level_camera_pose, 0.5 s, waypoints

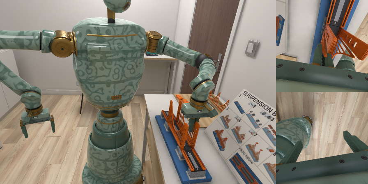R -461 586 685, 0 100 0, -92 0 -40, 110. L 263 464 607, 1 100 0, -99 1 -15, 4. Base. Camera 1376, 2 44 90, 100 -5 0
R385647421500600500408500460110 L566616402501600500401501485004 B500500500

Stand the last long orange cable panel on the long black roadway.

L565617402500600500401500485006
